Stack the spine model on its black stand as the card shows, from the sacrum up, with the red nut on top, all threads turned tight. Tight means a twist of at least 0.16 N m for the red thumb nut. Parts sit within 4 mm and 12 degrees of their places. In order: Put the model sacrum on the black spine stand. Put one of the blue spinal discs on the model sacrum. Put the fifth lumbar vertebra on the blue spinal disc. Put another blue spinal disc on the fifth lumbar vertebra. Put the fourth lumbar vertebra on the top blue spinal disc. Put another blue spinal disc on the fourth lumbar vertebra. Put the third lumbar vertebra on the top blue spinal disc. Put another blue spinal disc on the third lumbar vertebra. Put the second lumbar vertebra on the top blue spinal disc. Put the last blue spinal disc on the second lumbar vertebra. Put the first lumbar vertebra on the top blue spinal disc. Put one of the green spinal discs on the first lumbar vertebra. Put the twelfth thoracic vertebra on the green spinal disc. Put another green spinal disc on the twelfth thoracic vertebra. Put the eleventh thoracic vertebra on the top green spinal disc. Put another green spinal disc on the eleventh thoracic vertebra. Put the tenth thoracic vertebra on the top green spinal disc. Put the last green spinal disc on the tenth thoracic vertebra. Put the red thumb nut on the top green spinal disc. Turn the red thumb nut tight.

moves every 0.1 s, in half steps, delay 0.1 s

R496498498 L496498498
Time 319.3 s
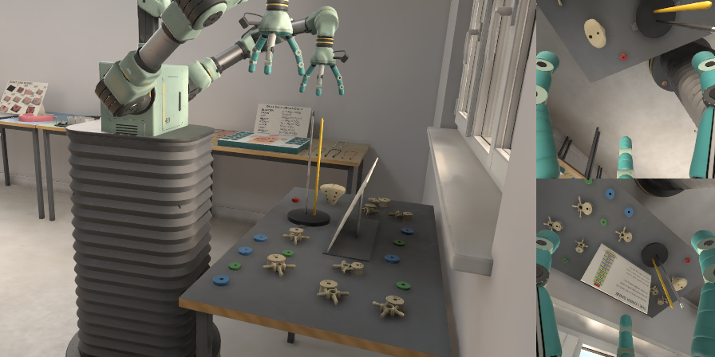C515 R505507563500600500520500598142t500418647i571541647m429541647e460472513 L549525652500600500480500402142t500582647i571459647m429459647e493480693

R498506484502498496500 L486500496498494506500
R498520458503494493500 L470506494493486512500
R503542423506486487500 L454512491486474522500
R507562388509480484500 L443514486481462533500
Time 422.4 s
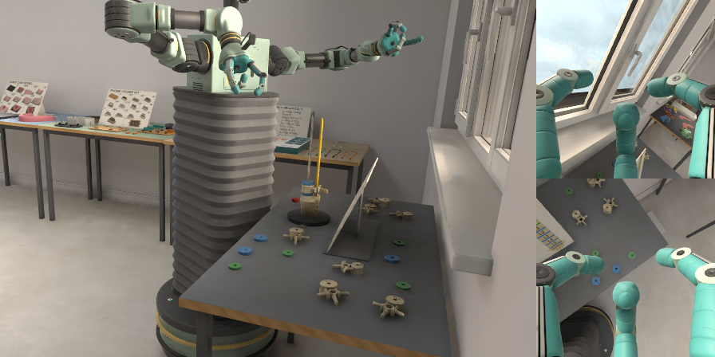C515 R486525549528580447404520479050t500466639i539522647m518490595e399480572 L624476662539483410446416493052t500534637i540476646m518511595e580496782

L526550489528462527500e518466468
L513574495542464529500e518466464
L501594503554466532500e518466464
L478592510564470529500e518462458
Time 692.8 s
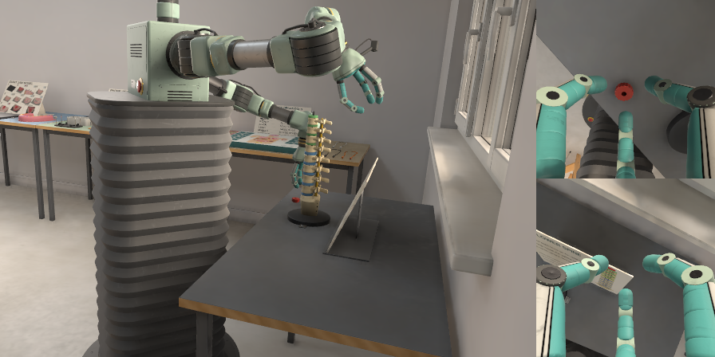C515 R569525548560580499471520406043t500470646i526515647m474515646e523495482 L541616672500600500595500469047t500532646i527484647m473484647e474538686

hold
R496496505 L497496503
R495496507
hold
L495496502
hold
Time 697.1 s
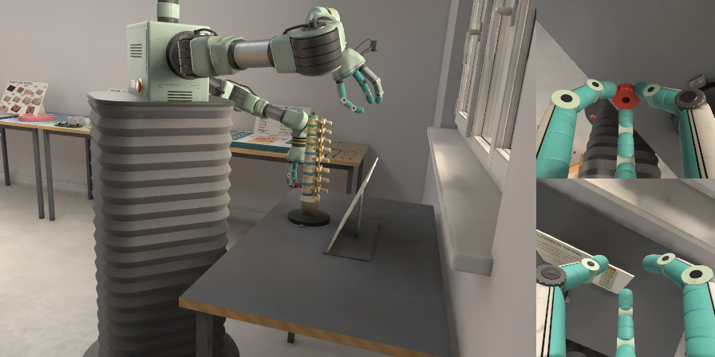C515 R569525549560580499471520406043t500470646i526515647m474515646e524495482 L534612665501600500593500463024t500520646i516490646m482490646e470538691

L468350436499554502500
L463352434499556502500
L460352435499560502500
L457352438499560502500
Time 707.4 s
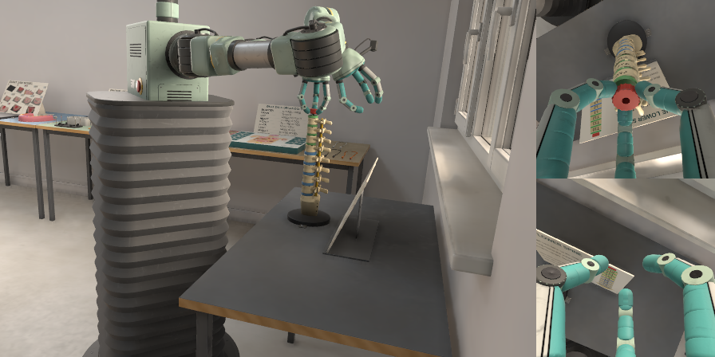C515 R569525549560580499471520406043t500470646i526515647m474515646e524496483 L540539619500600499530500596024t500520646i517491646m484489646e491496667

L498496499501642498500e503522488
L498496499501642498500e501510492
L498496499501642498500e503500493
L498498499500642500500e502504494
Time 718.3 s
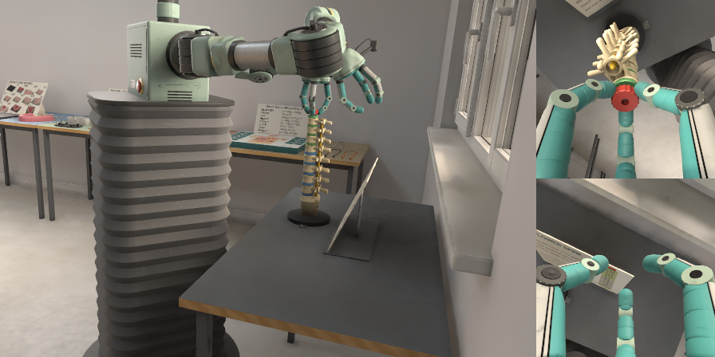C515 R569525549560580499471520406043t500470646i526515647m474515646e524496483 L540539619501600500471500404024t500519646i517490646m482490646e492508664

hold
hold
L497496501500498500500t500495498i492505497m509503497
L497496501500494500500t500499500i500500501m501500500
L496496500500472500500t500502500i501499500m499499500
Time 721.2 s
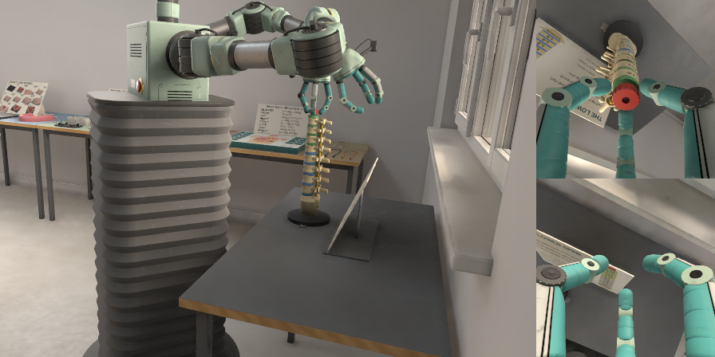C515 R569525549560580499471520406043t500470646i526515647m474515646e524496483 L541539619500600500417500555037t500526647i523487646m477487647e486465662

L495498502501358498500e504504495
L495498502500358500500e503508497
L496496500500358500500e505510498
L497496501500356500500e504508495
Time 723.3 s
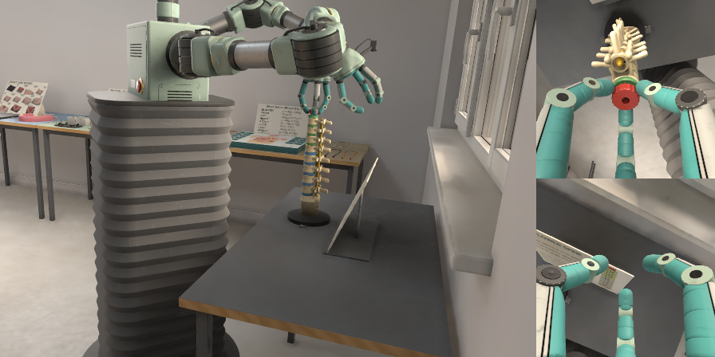C515 R569525549560580499471520406043t500470646i526515647m474515646e524496483 L540539619499600500499500400028t500521647i520489647m481489647e484460658

L497498501498590499500t500496498i496503498m506503497
L495498502498618499500t500490497i490507495m513507495
L496498500498634499500t500488496i488508493m516508493
L496498500500640500500
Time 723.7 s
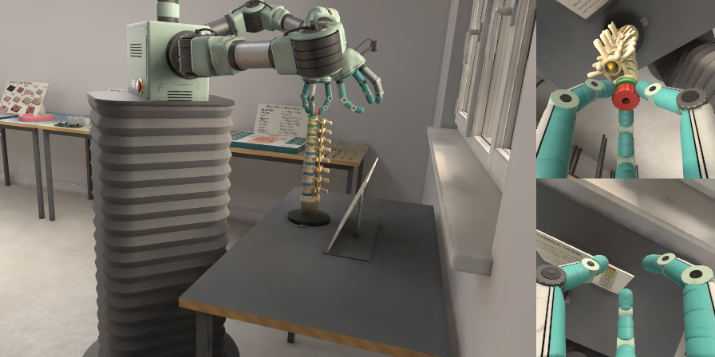C515 R569525549560580499471520406043t500470646i526515647m474515646e524496483 L540539619499600500458500409026t500521646i517489647m481490647e486465662

L497498501500642500500t500488496i486508493m515509493
L497498501500644500500t500487495i485509492m517510492
L497498501500644500500t500486494i483510491m518511491
L497498501500642500500
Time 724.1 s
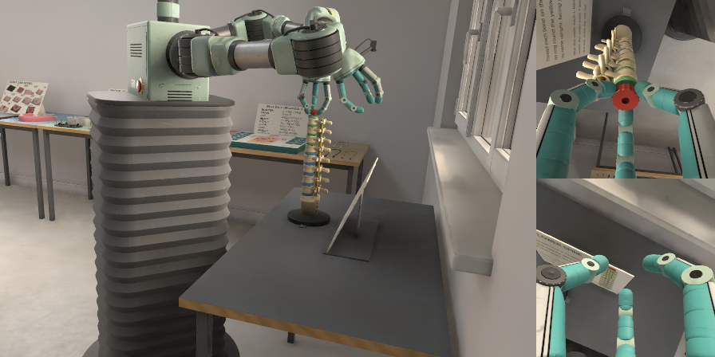C515 R569525549560580499471520406043t500470646i526515647m474515646e524496483 L540539619500600500405500468024t500520647i517489646m482490647e488474666

L497498501500642500500m518510490
L497498501499642502500
L496498500499642502500
L496498498499642502500
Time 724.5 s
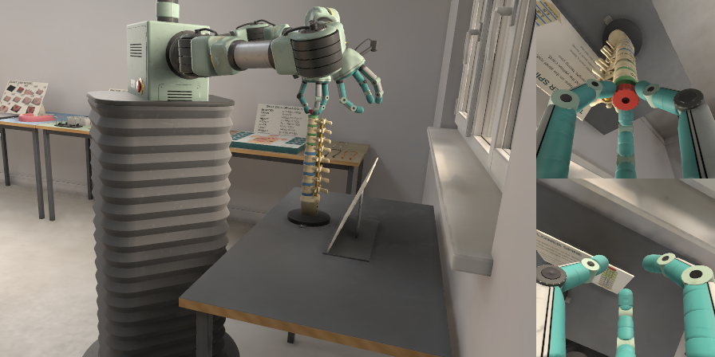C515 R569525549560580499471520406043t500470646i526515647m474515646e524496483 L540539619500600500412500548024t500520647i517490646m483490647e489483668

L496498498498644499500
L496498498498644499500e510562491
L496498500498644499500
L496498498500642500500
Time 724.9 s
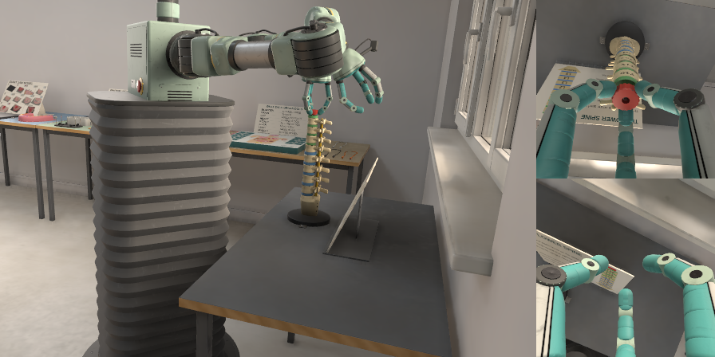C515 R569525549560580499471520406043t500470646i526515647m474515646e524496483 L540539619500600500476500597024t500520647i517490646m483490647e491491668

L496498498500642500500
L496498498500642500500e507536483
L496498500500644500500e506522487
L496498500500644500500i483508491m517510491e504506491
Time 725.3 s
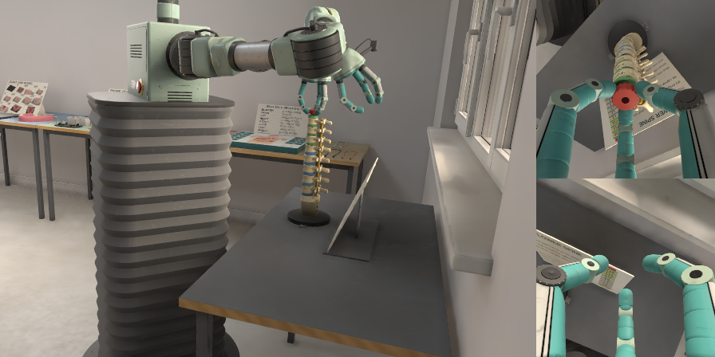C515 R569525549560580499471520406043t500470646i526515647m474515646e524496483 L540539619500600500555500584024t500520647i517490647m483490647e492499667

L496498500500644500500e505508493
L496498500500642500500e502506494
L496498500500642500500e504508495
L496498500500642500500e504504495
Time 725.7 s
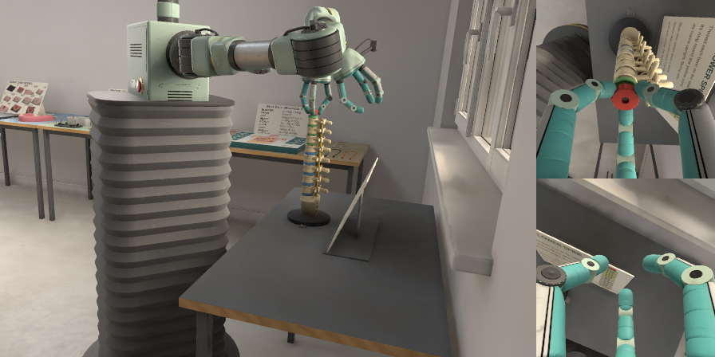C515 R569525549560580499471520406043t500470646i526515647m474515646e524496483 L540539619500600500599500516024t500520647i517489646m483490647e492501666

L496498500500644500500e504502495
L496498500500644500500e504502495
L496498500500644500500
L496498500500642500500
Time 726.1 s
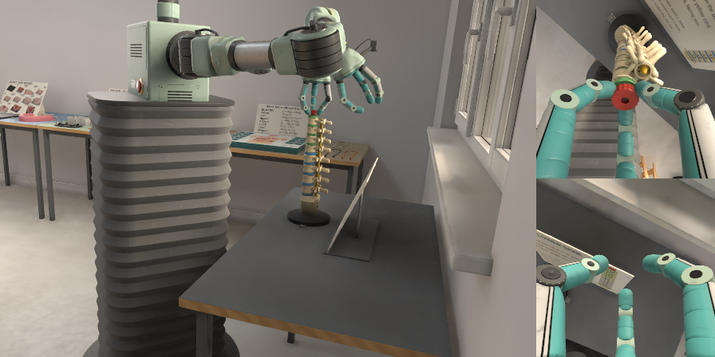C515 R569525549560580499471520406043t500470646i526515647m474515646e524496483 L540539619500600500579500439024t500520647i517489647m483490647e492500666

L497498501500644500500
L498498499500638500500
L498498499500618500500
L497498501500590500500
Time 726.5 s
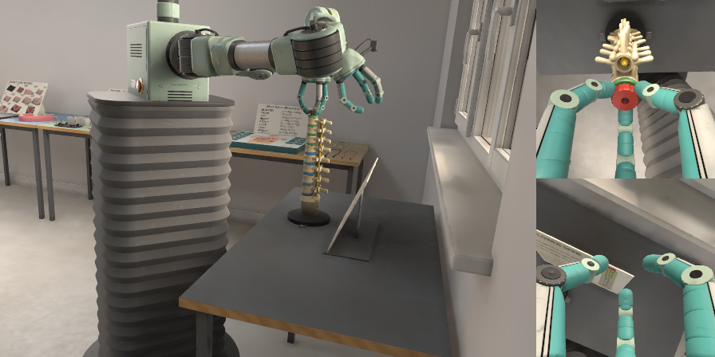C515 R569525549560580499471520406043t500470646i526515647m474515646e524496483 L540539619500600500509500400024t500519646i517489646m483490647e492506664

L497498501500554500500
hold
Lt501490495i489507495m514508493
Lt501489495i488508494m516509492
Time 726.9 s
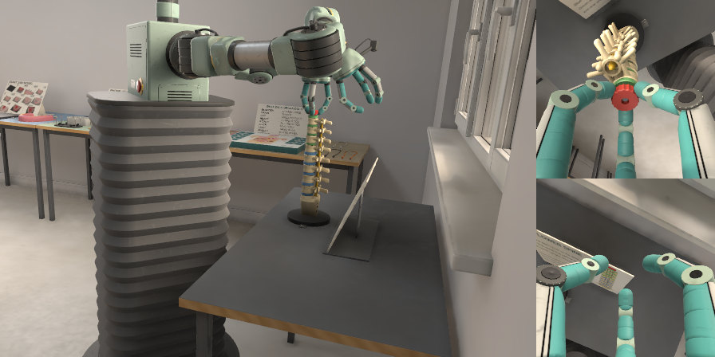C515 R569525549560580499471520406043t500470646i526515647m474515646e524496483 L540539619500600500469500405024t500519646i517489646m482490647e493508663

Lt501487494i486509493m517510491
Lt501486494i484510492m519511490
Lt500493497i492505497m510506496
Lt500501500i500500501m500500501
L497498501501484498500t500502500i501499500m499499500
L497498501500460500500t500503500i502499500m498499500
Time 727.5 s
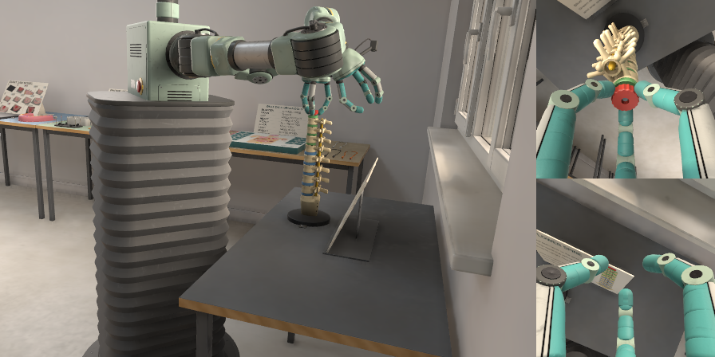C515 R569525549560580499471520406043t500470646i526515647m474515646e524496483 L540539619500600500469500405027t500521647i518488647m481489648e493508663

L496498500500426500500t500503500i503498499m497498499
L496496500500394500500t500504500i504498499m496498499
L495496502501372498500e496468514
L495496502499360497500t500502500i503500500
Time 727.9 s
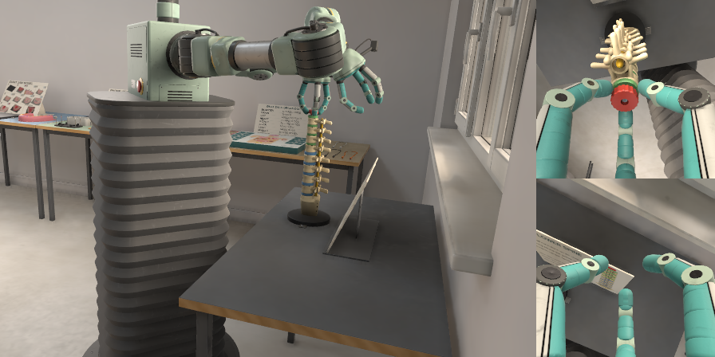C515 R569525549560580499471520406043t500470646i526515647m474515646e524496483 L540539619500600500512500401034t500525647i521487646m478487647e492505664

L497496501499356497500t500501500
L497498501498356499500t500501500
L497498501500356500500
L497498501500356500500m501500500
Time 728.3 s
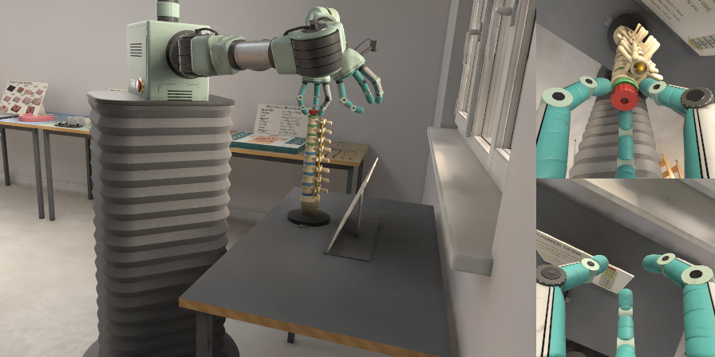C515 R569525549560580499471520406043t500470646i526515647m474515646e524496483 L540539619500600500581500441037t500526647i523487646m476487647e492498667

L496496500501356498500
L497496503499356497500
L495496502499356497500
L497496503498356499500
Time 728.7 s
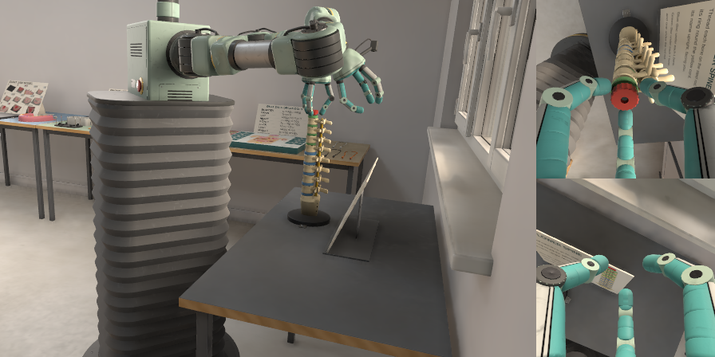C515 R569525549560580499471520406043t500470646i526515647m474515646e524496483 L540539619500600500598500520037t500526647i523487646m477486647e490488668

L497496503500356500500
L497496501500356500500
L497496501500356500500
L496496500501354498500
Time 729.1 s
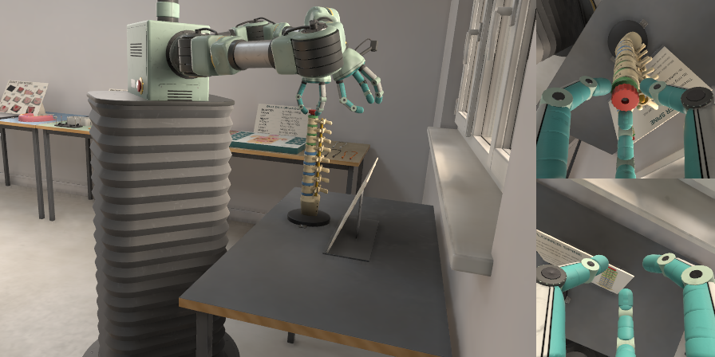C515 R569525549560580499471520406043t500470646i526515647m474515646e524496483 L540539619500600500551500586037t500526647i523487646m477487647e489479668

L497498503501354498500
L495498502501356498500
L497498501498356499500
L497496501498356499500
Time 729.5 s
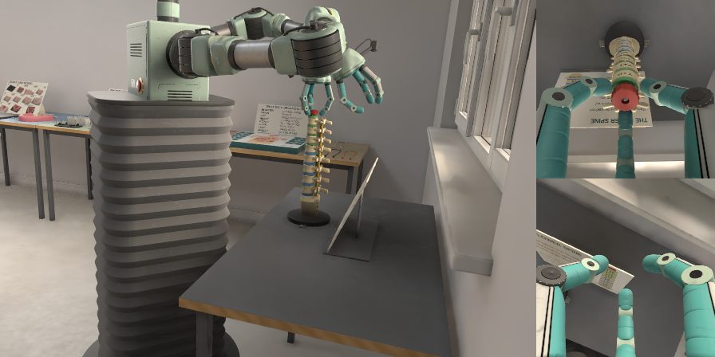C515 R569525549560580499471520406043t500470646i526515647m474515646e524496483 L540539619500600501470499595037t500526647i523487646m477487647e487471665

L497496501499356497500e495478481
L497496501501356498500e498494488
L496498500501356498500e503510497
L496498500498356499500e503506497
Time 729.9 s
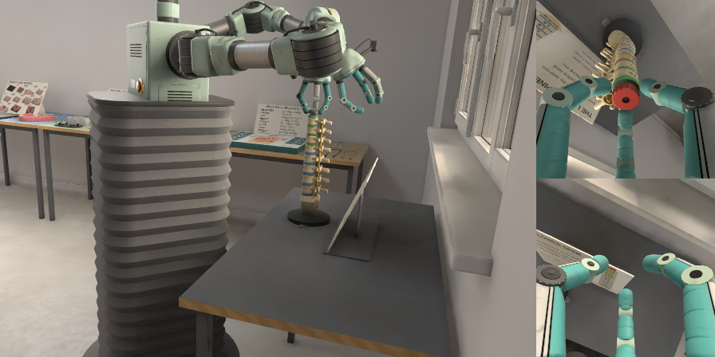C515 R569525549560580499471520406043t500470646i526515647m474515646e524496483 L541539619500600501409500542037t500526647i523487646m477487647e485465662

L495498502498356499500e503504497
L497498503498356499500e503504497
L496496500501354498500e503506497
L496496500501354498500e504506495
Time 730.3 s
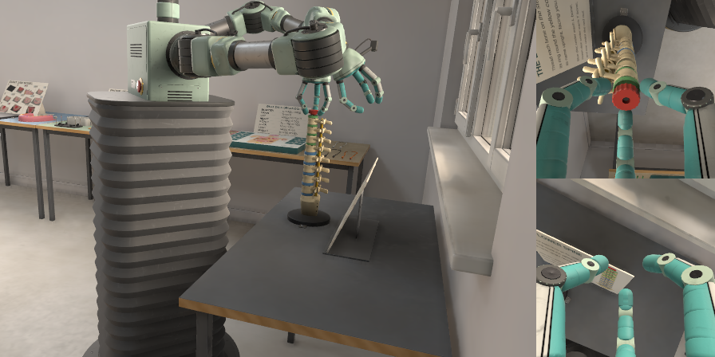C515 R569525549560580499471520406043t500470646i526515647m474515646e524496483 L541539619500600500408500461037t500526647i523487646m477487647e485465662

L496496500501354498500e504506495
L497498501498356499500
L497498501498370499500
L497498501500394500500
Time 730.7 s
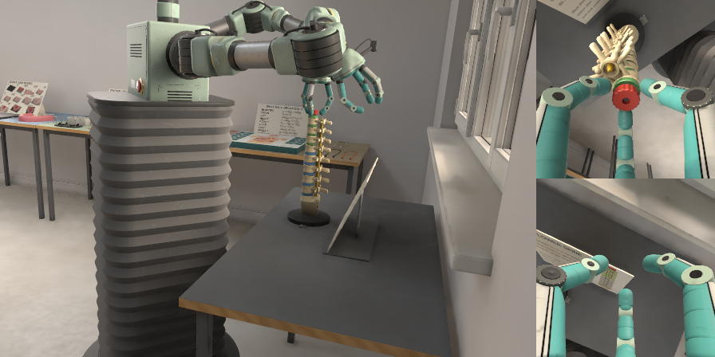C515 R569525549560580499471520406043t500470646i526515647m474515646e524496483 L541539619500600500467500406037t500526647i523487646m477487647e485465661

L496496500501428498500
L495496502501462498500
hold
L497498503500496500500
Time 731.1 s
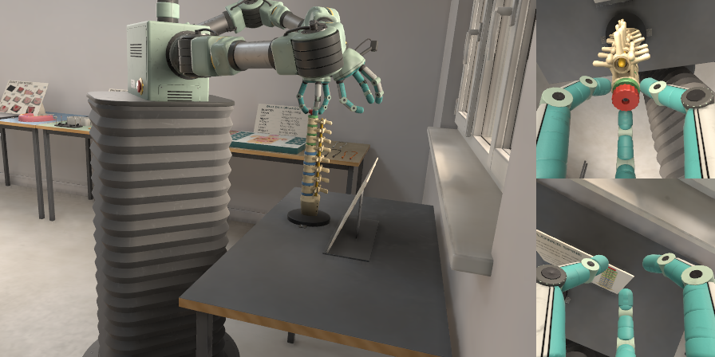C515 R569525549560580499471520406043t500470646i526515647m474515646e524496483 L540539619500600500507500400037t500526647i523487646m477487647e484460658

hold
hold
Lt500496500i497502500m504502500
L496498500500502500500t500495500i496502500m504503500
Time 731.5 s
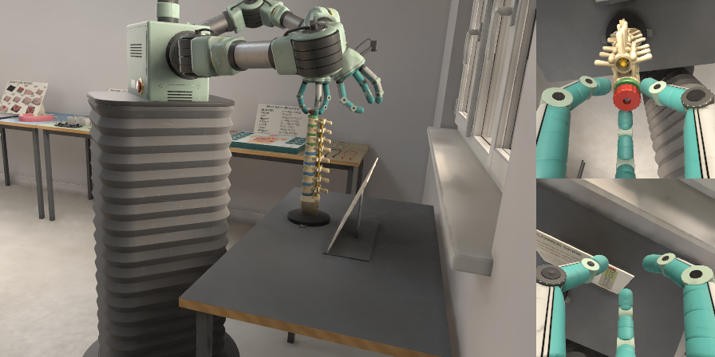C515 R569525549560580499471520406043t500470646i526515647m474515646e524496483 L541539619500600500508500400037t500526647i523487646m477487647e484460658

Lt500495500i496502500m504503500
L496498500500508500500t500495500i496502500m504503500
L496498500500528500500t500500499i496502500m500501500
L496498500500556500500t500501500i496502500
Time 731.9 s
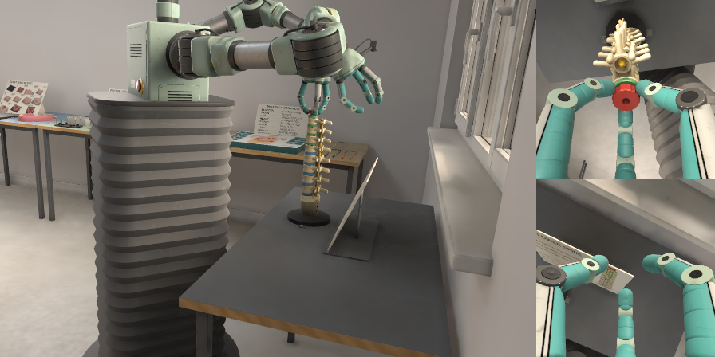C515 R569525549560580499471520406043t500470646i526515647m474515646e524496483 L541539619500600500506500400028t500522647i519489647m481489647e484460658

L497498501500592500500t500496499i497502499m505503498
L496498500499618502500t500491497i492506495m511506495
L496498500499636502500t500491497i492506495m511506495
L496498500500642500500t500491496i490507494m512506494
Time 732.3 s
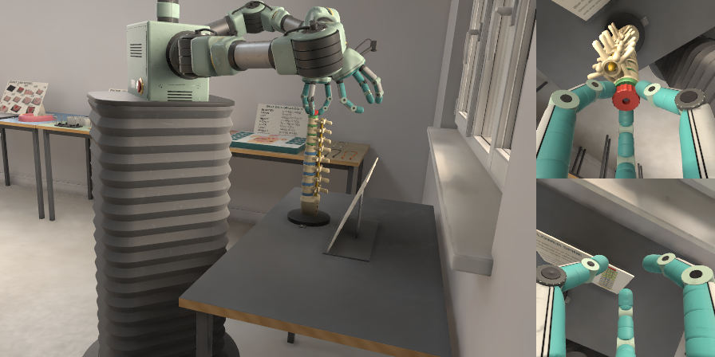C515 R569525549560580499471520406043t500470646i526515647m474515646e524496483 L541539619500600500455500411025t500520646i517489646m482490647e485465661

L497498501500644500500t500490496i489508494m513507494
L497498501500644500500t500489495i487508493m515508493
L497496501500644500500t500487495i486509493m517508492
L497496501500644500500t500487494i485509492
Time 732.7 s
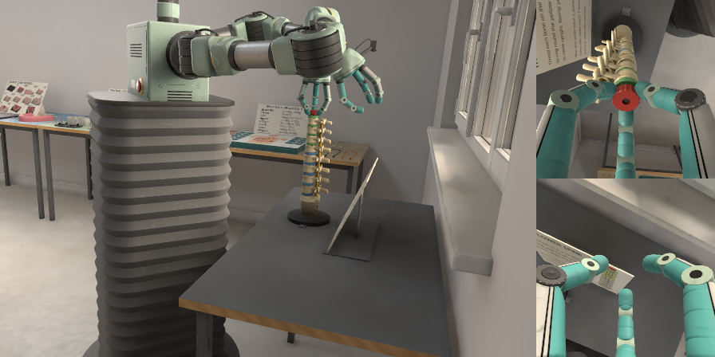C515 R569525549560580499471520406043t500470646i526515647m474515646e524496483 L540539619500600500404500473024t500520646i516489646m482491646e488474666

L497496501500644500500
L497498501500646500500
L497496501500646500500e514562497
L497496501500646500500
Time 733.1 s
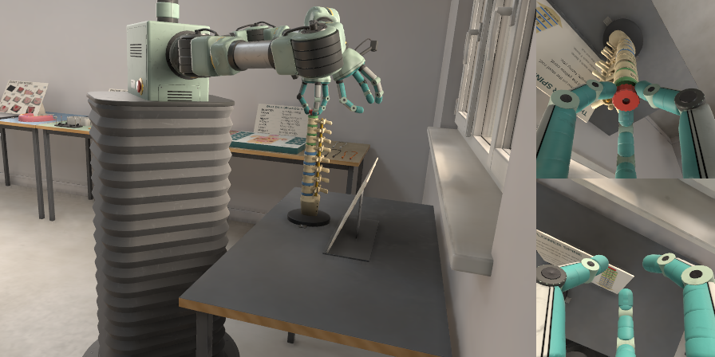C515 R569525549560580499471520406043t500470646i526515647m474515646e524496483 L540539619500600500415500553024t500520646i516490646m483491646e489483668

L497496501500644500500
L497496501500644500500
L498496499502644501500e509554484
L498496499502644501500
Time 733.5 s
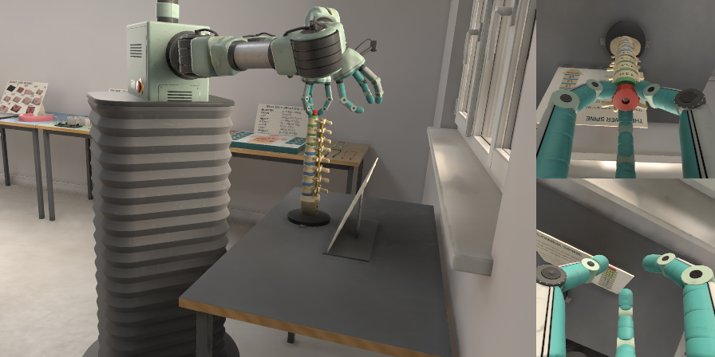C515 R569525549560580499471520406043t500470646i526515647m474515646e524496483 L540539619500600500483500598024t500520646i517490646m483490646e491492668

L498496499500644500500
L498498499500644500500e506536485
L498498499500646500500e505520489
L498496499500646500500e504506491
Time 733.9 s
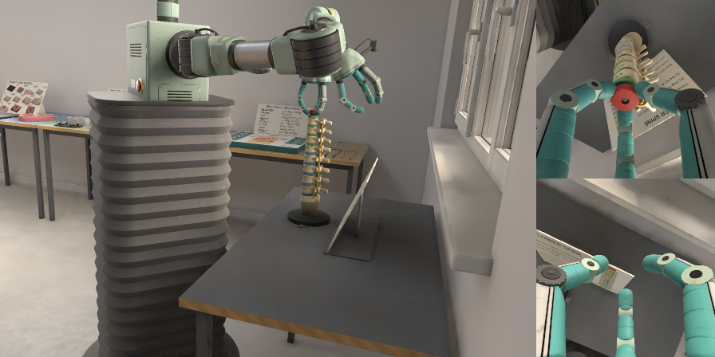C515 R569525549560580499471520406043t500470646i526515647m474515646e524496483 L540540620500600500561500579024t500519646i517489646m483490646e492500666

L496496498500646500500e503502493
L496496498500640500500e502500494
L496496498500620500500m516510492e502500496
L496496498500596500500
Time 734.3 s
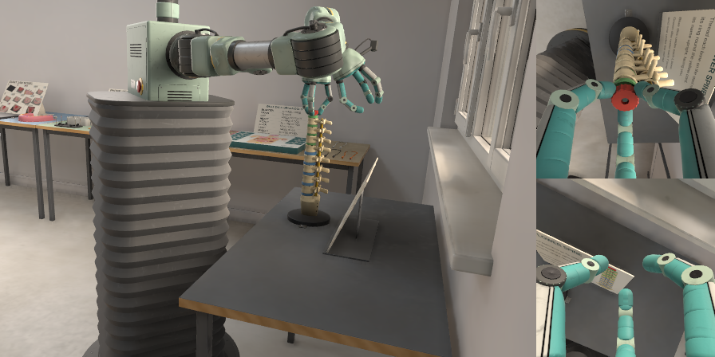C515 R569525549560580499471520406043t500470646i526515647m474515646e524496483 L541540619500600500600500509024t500519646i517489646m483489646e492501666

L496496498500580500500e502502494
L496498498500578500500e502500496
L496496500500580500500e503496499
L496496500500582500500e502500496
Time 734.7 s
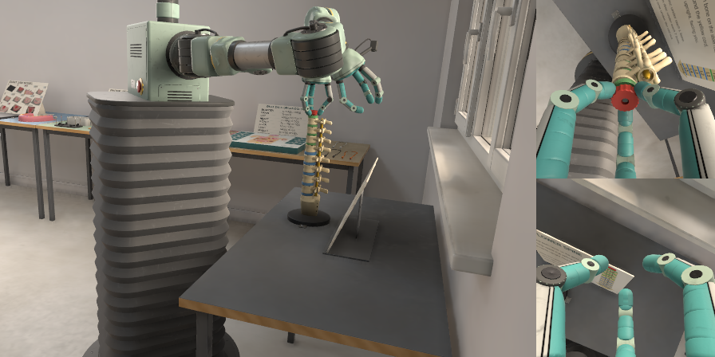C515 R569525549560580499471520406043t500470646i526515647m474515646e524496483 L541540619500600500592500461024t500519646i517489646m483490647e492501666

L496498500500582500500t500490495i487508493m514508492e502502496
L496498498498582499500t500492497i490507495m512507494
L496498500498582499500e504502495
L496498500498582499500
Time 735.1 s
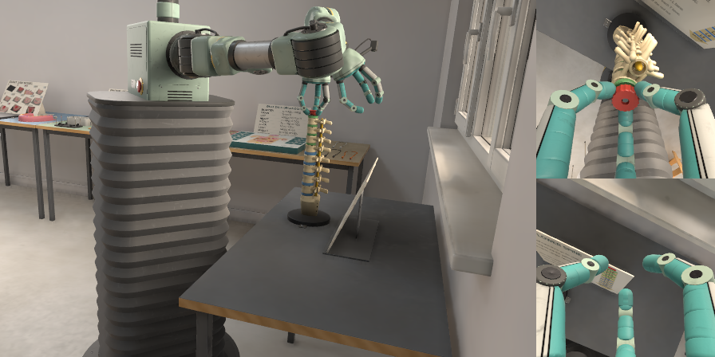C515 R569525549560580499471520406043t500470646i526515647m474515646e524496483 L541540619500600500564500423024t500519646i517489646m482490646e492501666

L497496501500582500500t501490496i488508494m514508493
L498498499500582500500t501491496i490507495m512506494
L496498498500582500500t501490496i489508495m514506494
L496498498500582500500t501489495i489510494m517506492
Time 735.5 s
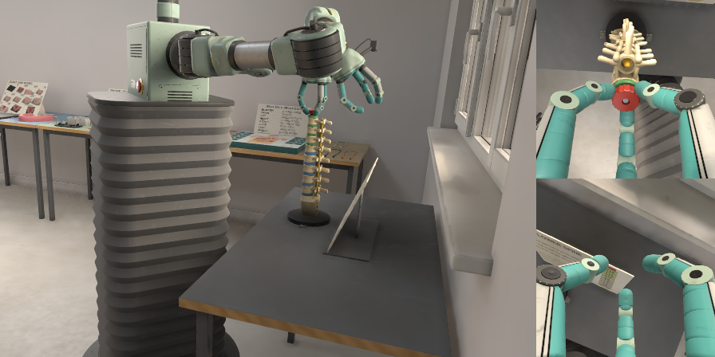C515 R569525549560580499471520406043t500470646i526515647m474515646e524496483 L541540619500600500522500402024t500520646i515487646m480491647e492503665

L496498500500582500500t501488495i489512493m520506491
L496498500500578500500t500487494i489514492m521505490
L497498501500556500500i490517492m522503490
Li492518492m522500491
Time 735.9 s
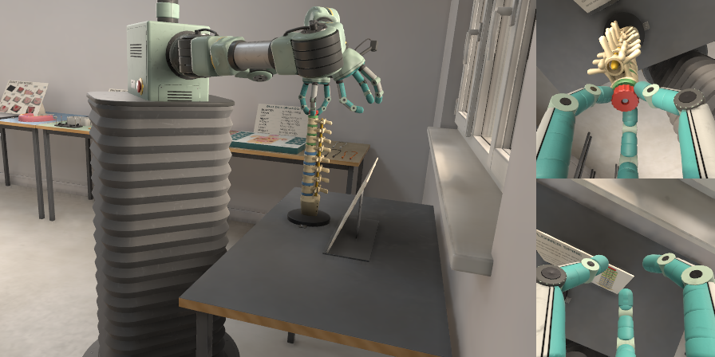C515 R569525549560580499471520406043t500470646i526515647m474515646e524496483 L540540619500600500476500403024t500519646i513484646m480495646e492506664

Li493520493m522498492
L497496501
hold
Li493521492m523497491
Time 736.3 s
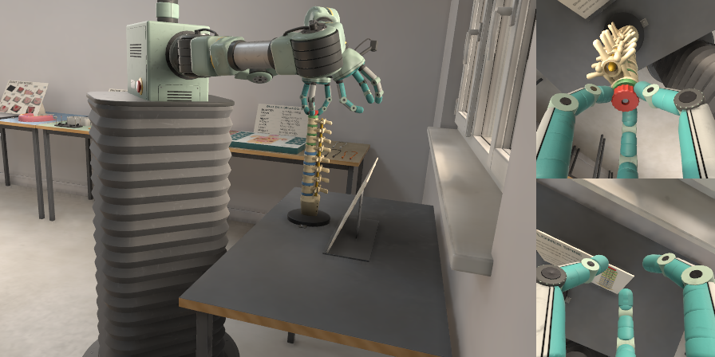C515 R569525549560580499471520406043t500470646i526515647m474515646e524496483 L540540619499600500469500405024t500519646i513485646m480494646e493508663

Lt500494497i494509496m510502496
Lt500499500i498497500m499502500
Lt500501500i499497500m498502500
Lt500503500i501496500m498500500
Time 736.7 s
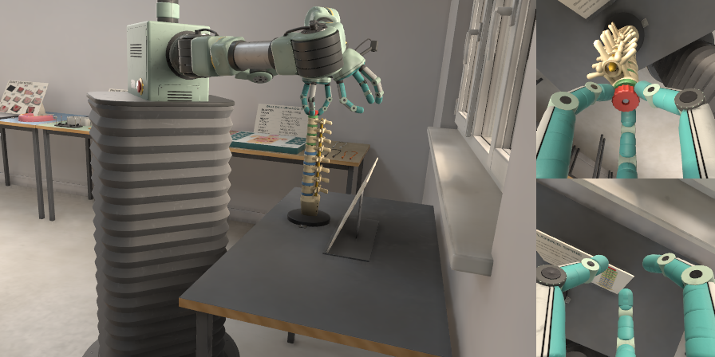C515 R569525549560580499471520406043t500470646i526515647m474515646e524496483 L541540619499600500469500405026t500520646i515486646m479493647e493508663

Lt500504499i503497499m498499499
Lt500508500i508496500m494496500
Lt500515500i516495500m488490499
Li515497501m490490500
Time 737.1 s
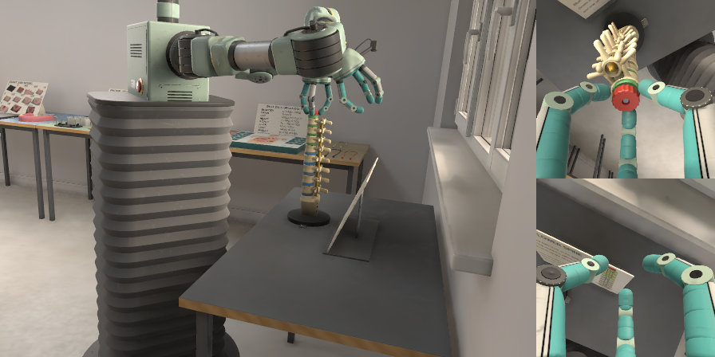C515 R569525549560580499471520406043t500470646i526515647m474515646e524496483 L541540619499600500469500405037t500527646i519482646m475490647e493508663

Li511499500m494493500
Lt500503500
Li502501500m500498500
Lm500499500
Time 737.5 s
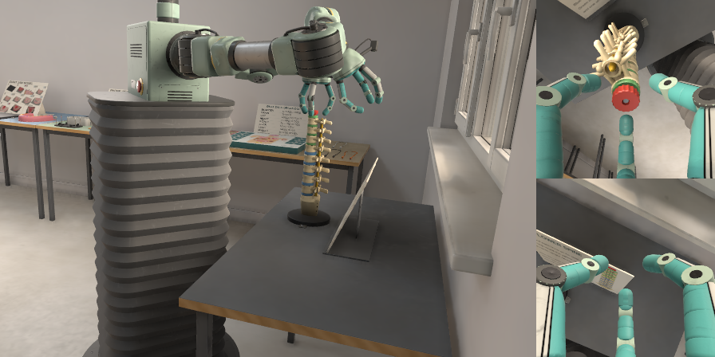C515 R569525549560580499471520406043t500470646i526515647m474515646e524496483 L541540619499600500469500405059t500537646i533481646m467482646e493508663

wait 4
L496492500
L496482500
L496468500
L497454501
L497442503
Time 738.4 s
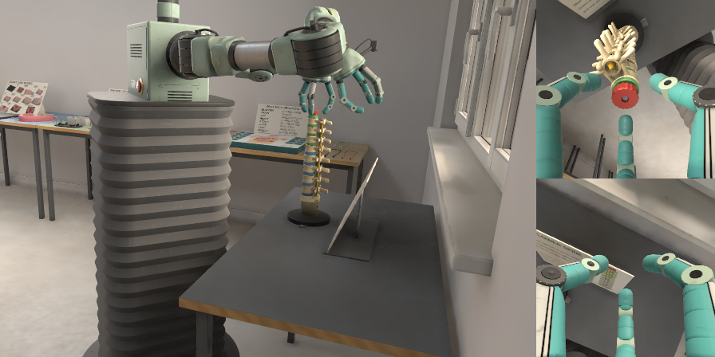C515 R569525549560580499471520406043t500470646i526515647m474515646e524496483 L540538619499600500469500405059t500537646i533481646m467481646e493506663

L495428502
L495412502
L496398500
L496396500
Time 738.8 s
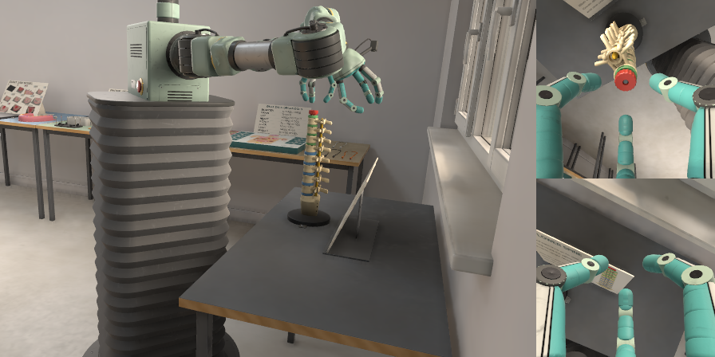C515 R569525549560580499471520406043t500470646i526515647m474515646e524496483 L540527619499600500469500405059t500537646i533481646m467481646e493496663

L496404500
L496430500
L496458500
hold
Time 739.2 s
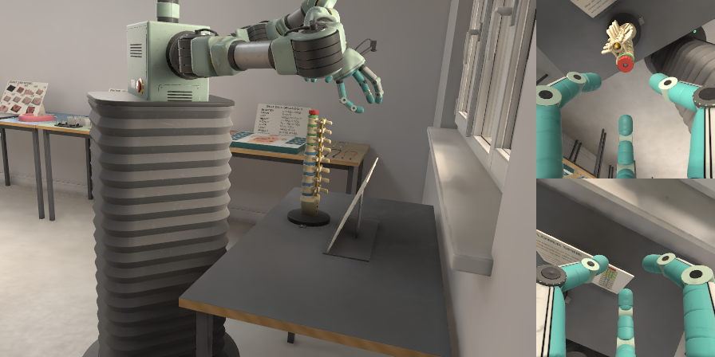C515 R569525549560580499471520406043t500470646i526515647m474515646e524496483 L540511619500600500469500405059t500537646i533481646m467481646e491482660

L497494503
hold
hold
hold
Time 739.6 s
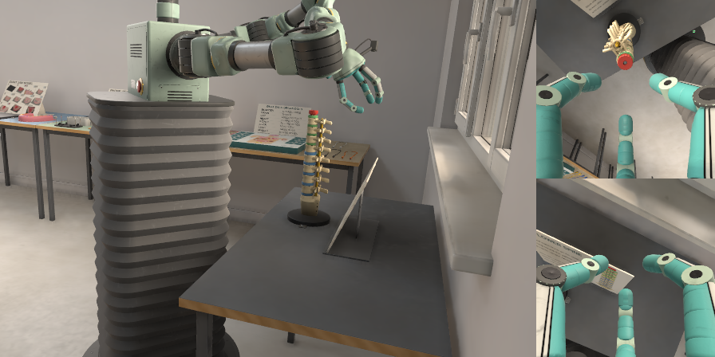C515 R569525549560580499471520406043t500470646i526515647m474515646e524496483 L540510619499600500469500405059t500537646i533481646m467481646e491480660

hold
hold
hold
hold
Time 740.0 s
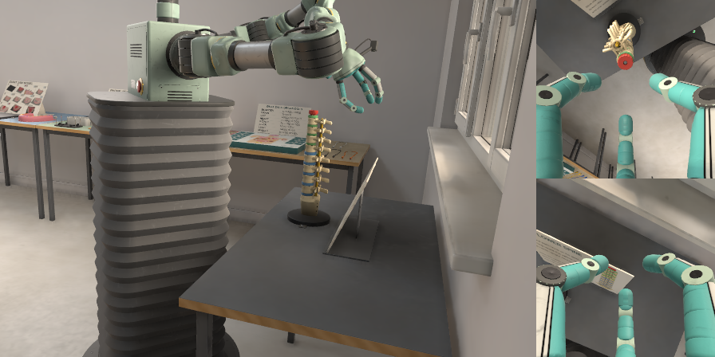C515 R569525549560580499471520406043t500470646i526515647m474515646e524496483 L540510619499600500469500405059t500537646i533481646m467481646e491480660

hold
hold
hold
